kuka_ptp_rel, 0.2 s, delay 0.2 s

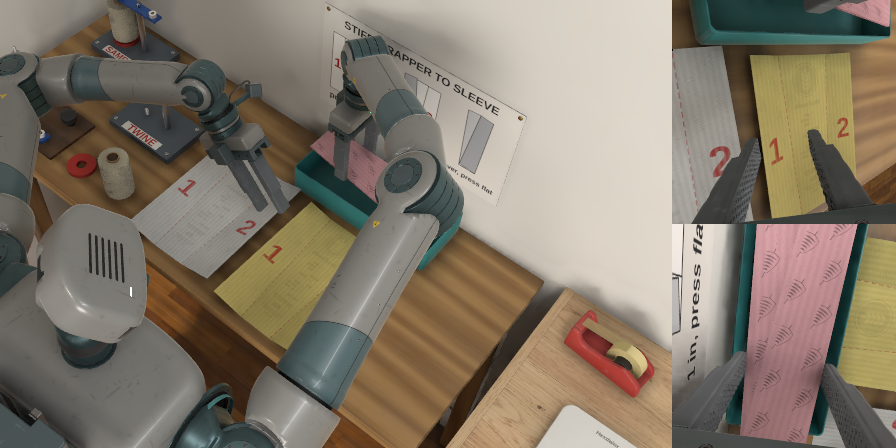R joints 111 1 -119 61 -58 77 -36, 714 19 103, 1 0 -100, -100 6 -1, 80. L joints 81 47 -73 117 102 -69 67, 536 86 94, 0 -57 -82, -1 -82 57, 51. Torso joints 561. Base. Camera -210 -499 1340, 51 30 -81, 57 -82 5

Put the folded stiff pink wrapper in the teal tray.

R: PTP_REL {A1 -1.66, A2 0.30, A3 -0.45, A4 0.97, A5 -1.48, A6 -2.11, A7 0.35}
R: GRIP(75.9)
L: PTP_REL {A1 0.01, A2 0.03, A3 0.01, A4 0.09, A5 -0.03, A6 0.02, A7 0.06}
